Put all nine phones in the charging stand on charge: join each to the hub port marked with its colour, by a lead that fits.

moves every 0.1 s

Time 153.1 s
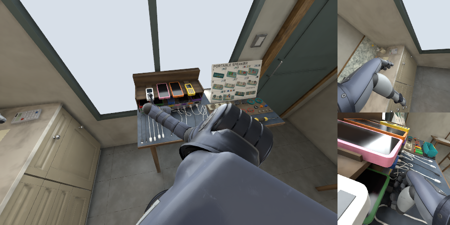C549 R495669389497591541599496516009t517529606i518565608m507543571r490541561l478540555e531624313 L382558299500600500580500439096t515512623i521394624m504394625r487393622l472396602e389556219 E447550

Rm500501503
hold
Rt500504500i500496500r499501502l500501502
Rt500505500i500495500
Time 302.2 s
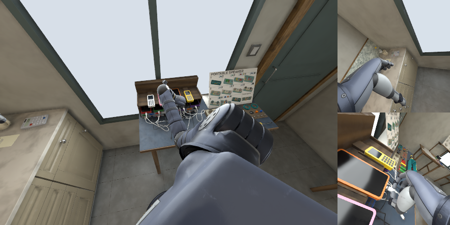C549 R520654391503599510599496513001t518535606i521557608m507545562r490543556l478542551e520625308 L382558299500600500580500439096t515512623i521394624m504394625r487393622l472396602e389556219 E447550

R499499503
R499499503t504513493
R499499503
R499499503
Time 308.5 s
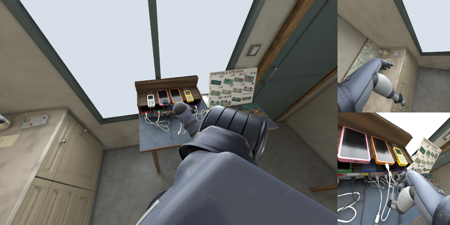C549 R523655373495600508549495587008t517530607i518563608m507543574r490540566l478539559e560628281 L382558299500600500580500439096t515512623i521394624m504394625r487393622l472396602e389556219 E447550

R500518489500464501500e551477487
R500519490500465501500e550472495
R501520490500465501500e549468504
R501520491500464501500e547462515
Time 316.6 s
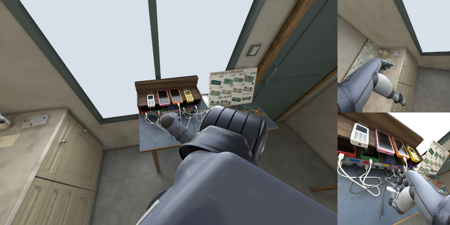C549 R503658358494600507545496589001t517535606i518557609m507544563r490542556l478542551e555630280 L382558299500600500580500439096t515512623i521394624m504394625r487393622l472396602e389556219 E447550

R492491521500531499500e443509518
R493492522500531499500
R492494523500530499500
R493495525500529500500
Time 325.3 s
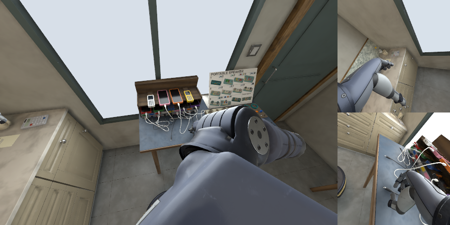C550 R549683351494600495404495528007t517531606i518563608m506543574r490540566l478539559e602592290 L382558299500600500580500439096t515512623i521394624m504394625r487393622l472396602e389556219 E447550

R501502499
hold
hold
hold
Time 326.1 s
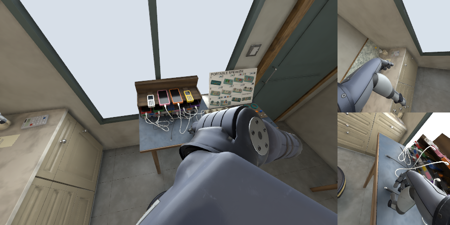C549 R548686351493600495405495530007t517531606i518563608m506543574r490540566l478539559e600594290 L382558299500600500580500439096t515512623i521394624m504394625r487393622l472396602e389556219 E447550

R498511500
R499509500
R500508500
hold
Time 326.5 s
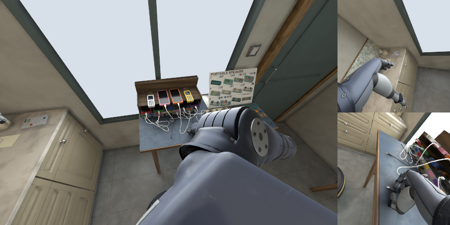C549 R547690351493600495405495530007t517531605i518563608m506543574r490540566l478539559e598597290 L382558299500600500580500439096t515512623i521394624m504394625r487393622l472396602e389556219 E447550

hold
hold
Rt501499502
Rt501503501i501496500
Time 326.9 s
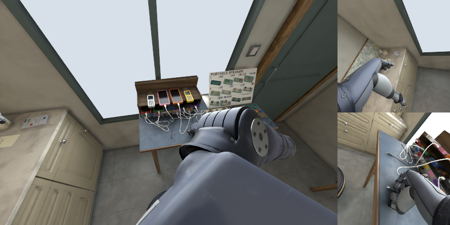C549 R547690351494600495405495530007t517531605i518563608m506543574r490540566l478539559e598597291 L382558299500600500580500439096t515512623i521394624m504394625r487393622l472396602e389556219 E447550

Rt500504501i500495500
Ri500495500
R500504500t500503501i500495500
Ri500495500
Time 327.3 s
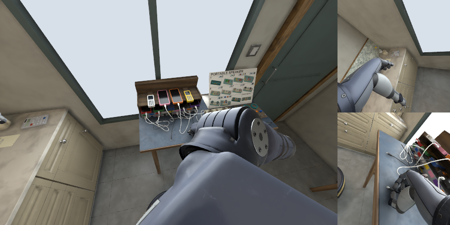C549 R547690352494600495405495530001t517535605i518558607m506543574r490540566l478539559e598597291 L382558299500600500580500439096t515512623i521394624m504394625r487393622l472396602e389556219 E447550

Rt500502501i500496500
Rt501500500i500498499
Rt501507496i502492495m500500497r500500498l501500498
R501502499t502514492i503487491r500500497
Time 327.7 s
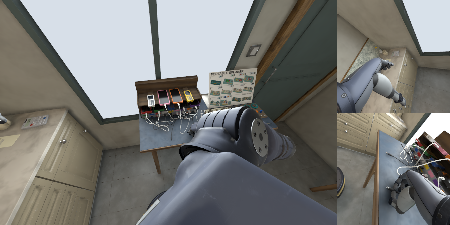C549 R547690352493600495405495530000t518536604i519555607m506543573r490540565l479539559e598598291 L382558299500600500580500439096t515512623i521394624m504394625r487393622l472396602e389556219 E447550

R501500499t502515492i503486491m500500497r500500497l501500497
R501498500t502516492i503485491m500500497r500500497
R500497500m500500497r500500497l501500498
R500496500m500500497r500500497l500500498
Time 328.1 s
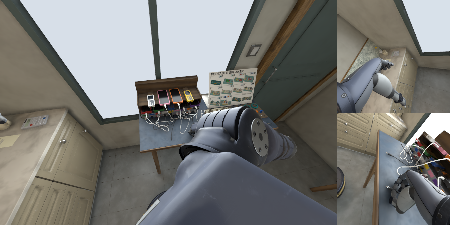C549 R547689351493600495405495530000t518538605i519555607m506543569r490540561l479540556e599597290 L382558299500600500580500439096t515512623i521394624m504394625r487393622l472396602e389556219 E447550

R500495500i503484490m500500497r500500497l500500498
R500494500
R500494500m500500497r500501497l500501498
R500493500500502500500
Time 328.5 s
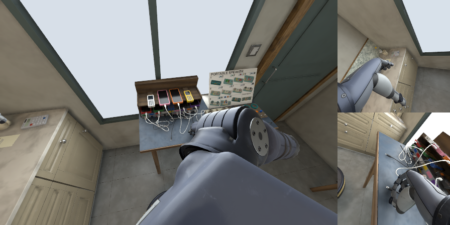C549 R547687351494600495405495530000t518537605i519554608m506544566r490540558l479540553e600595290 L382558299500600500580500439096t515512623i521394624m504394625r487393622l472396602e389556219 E447550

R500492500500506500500
R501489499500515500500i503485489m500501498r500501499l500501499e511486494
R501485499499522499500e513483486
R500481501499527500500e509490477
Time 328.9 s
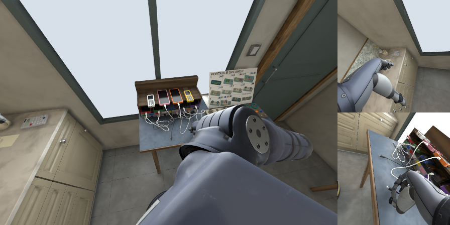C550 R548682351493600495413497549000t518537605i519554607m506544563r490542557l478541551e604590286 L382558299500600500580500439096t515512623i521394624m504394625r487393622l472396602e389556219 E447550

R499478505500529501500r499502499e502502468
R498475509500530501500e490522457
R499473513500531500500e476538453
R501473516500532499500e467542462
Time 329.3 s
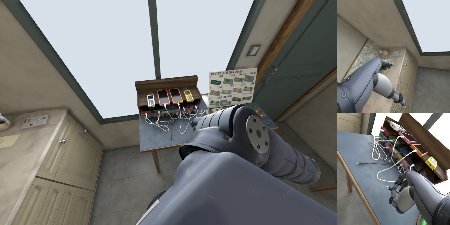C549 R547672354491600498439496579000t518537605i519554608m506545563r490543556l478542551e599598269 L382558299500600500580500439096t515512623i521394624m504394625r487393622l472396602e389556219 E447550

R500475518500532499500
R500479519500532500500
R500482518500532500500e464533498
R499487517499532500500e473524508
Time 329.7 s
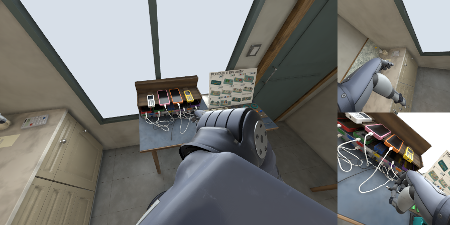C549 R547661363491600504489495599000t518537605i519554607m506545563r490543556l478542551e584614262 L382558299500600500580500439096t515512623i521394624m504394625r487393622l472396602e389556219 E447550

R499491517499531500500e477520515
R499493516500531499500e475519519
R498494516500531499500e467522521
R498494517500531500500e454525523
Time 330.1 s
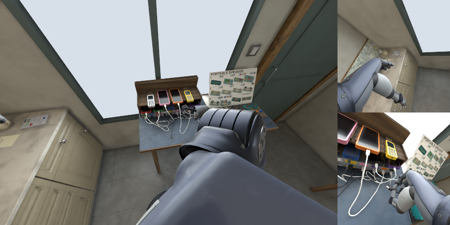C549 R547657370493600507537495593000t518537605i519554608m506545563r490543556l478542551e571623270 L382558299500600500580500439096t515512623i521394624m504394625r487393622l472396602e389556219 E447550

R497495517499531500500e448523526
R497496518499531499500e452516531
R497496518499531499500e457510535
R498497518499531499500e461506537
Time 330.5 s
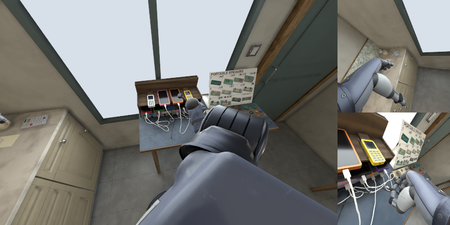C549 R547655378497600509576496565000t518537605i519554608m506545563r490543556l478542551e551631282 L382558299500600500580500439096t515512623i521394624m504394625r487393622l472396602e389556219 E447550

R498498518500530499500e464501537
R498498517500526500500e469497534
R498498515500522500500e475495530
R499499512500517499500
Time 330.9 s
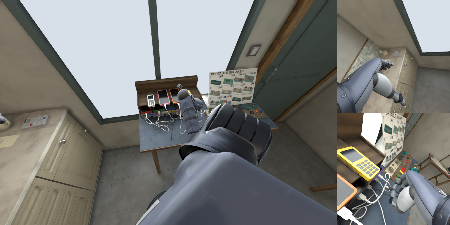C549 R546654385501600510595496530000t518537605i519554608m506545563r490543556l478542551e537630296 L382558299500600500580500439096t515512623i521394624m504394625r487393622l472396602e389556219 E447550

R499500509500512499500
R499500508499507500500
R499499508
R499499507500501500500
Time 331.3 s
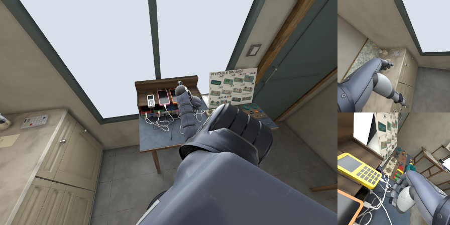C549 R546654389503600509598496518000t518537605i519554608m506545563r490543556l478542551e533628303 L382558299500600500580500439096t515512623i521394624m504394625r487393622l472396602e389556219 E447550

R499500505
R499500503
hold
R500500500
R500500500
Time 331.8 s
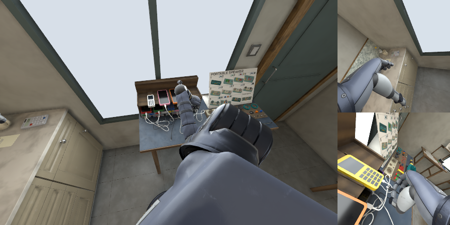C549 R545654391503600509598496517000t518537605i519554608m506545563r490543556l478542551e532628305 L382558299500600500580500439096t515512623i521394624m504394625r487393622l472396602e389556219 E447550

hold
hold
R499500505501501500500
R498501509501503500500
R498501510
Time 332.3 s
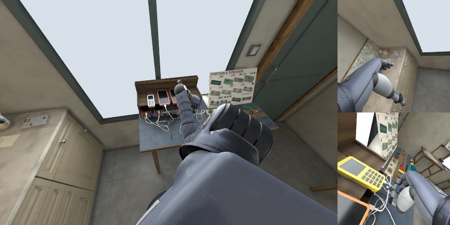C549 R545654393503599510599496515000t518537605i519554608m506545563r490543556l478542551e531627307 L382558299500600500580500439096t515512623i521394624m504394625r487393622l472396602e389556219 E447550

R499500509
R499500506
R499500503
R500499502
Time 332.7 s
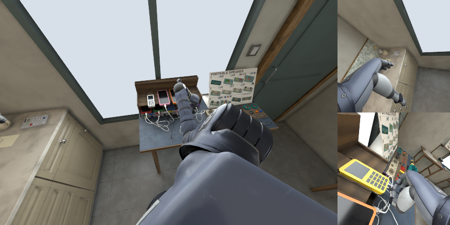C549 R544654396503599510599496515000t518537605i519554608m506545563r490543556l478542551e530626309 L382558299500600500580500439096t515512623i521394624m504394625r487393622l472396602e389556219 E447550

R499499503
R499500504
R499500504
R498499505
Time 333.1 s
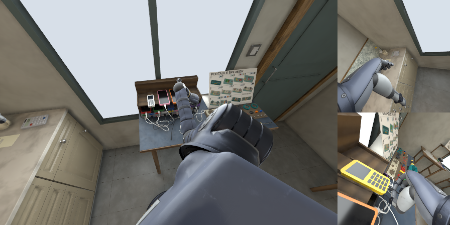C549 R544654397503599510599496515000t517537605i519554608m506545563r490543556l478542551e530625310 L382558299500600500580500439096t515512623i521394624m504394625r487393622l472396602e389556219 E447550

R498499505
hold
hold
hold
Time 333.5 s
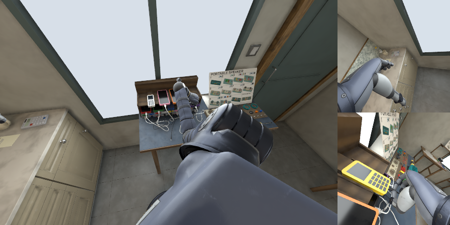C549 R544654398503599510599496514000t517538605i519554608m506545563r490543556l478542551e530625311 L382558299500600500580500439096t515512623i521394624m504394625r487393622l472396602e389556220 E447550

R498500505
R498500506
R498500507
R498500508
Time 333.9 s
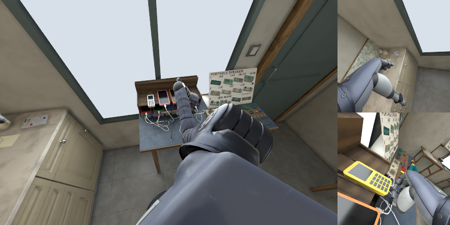C549 R544654399503599510599495514000t517538605i519554608m506545563r490543556l478542551e529624312 L382558299500600500580500439096t515512623i521394624m504394625r487393622l472396602e389556220 E447550

R498499507
R498499507
hold
hold
hold
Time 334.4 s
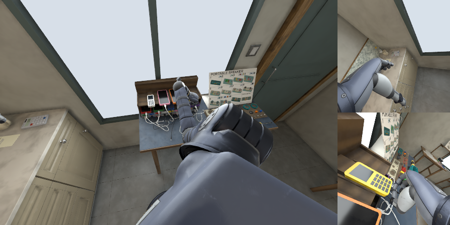C549 R544654400503599510599495514000t515538605i519554608m506545563r490543556l478542551e529624313 L382558299500600500580500439096t515512623i521394624m504394625r487393622l472396602e389556220 E447550

R498500504t503508496i502492495
R498500502t501500500i500499500
R499500500t500498500i499501500
R500500499t500497500i499502500
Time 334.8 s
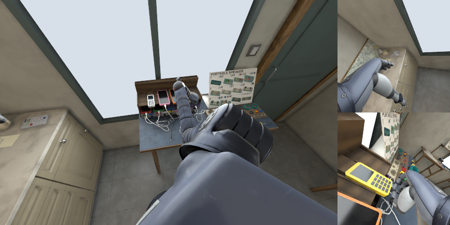C549 R543654399503599510599495515000t515537605i519555608m506545563r490543556l478542551e529624312 L382558299500600500580500439096t515512623i521394624m504394625r487393622l472396602e389556219 E447550

R500499497t500496500i500503499
R500496495t500494500i499507499m500499503r500499502l500500502
R501495492t501497501i499506500m500500506r501497503l500499504
R501495489t502499501m500500506r500499505l500499503
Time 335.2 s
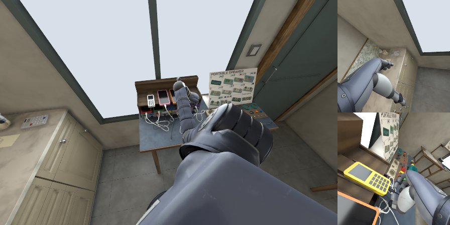C549 R544653397503599510599496515007t516531605i518562607m506544566r490542558l478541553e530625310 L382558299500600500580500439096t515512623i521394624m504394625r487393622l472396602e389556219 E447550

R501496485500498500500m500500506r500499503l501498504
R500496481500494500500m500499505l501499504
R497497479499484500500m500500502r500500502l501499503e518510473
R496498479499475500500m500500502r500500502
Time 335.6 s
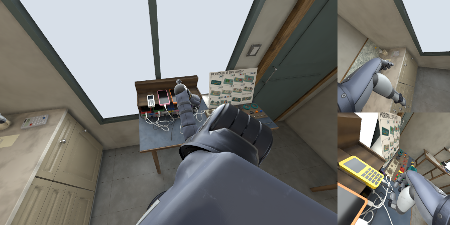C550 R543651389502599510596496527007t517531606i518563608m506543572r490541561l478539558e534629302 L382558299500600500580500439096t515512623i521394624m504394625r487393622l472396602e389556219 E447550

R496500479500470500500m500500502r500500502l500500502
R495501480500467500500r500500502e537505463
R490503480500465500500r500500502e550497467
R485505479500465500500r500500502l501500500e550492469
